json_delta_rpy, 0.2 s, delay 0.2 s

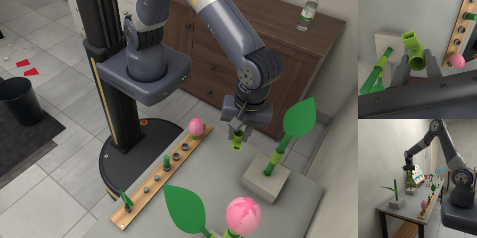R 523 -147 293, 0 0 -100, -91 -41 0, 27. Base. Camera 641 -575 850, -38 52 -77, 79 61 2

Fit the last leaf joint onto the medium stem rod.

{"arm": {"position": {"x": 23.0, "y": 22.6, "z": 21.4}, "rotation": {"roll": 0.0, "pitch": -0.1, "yaw": -7.7}, "grip": 0.00}}
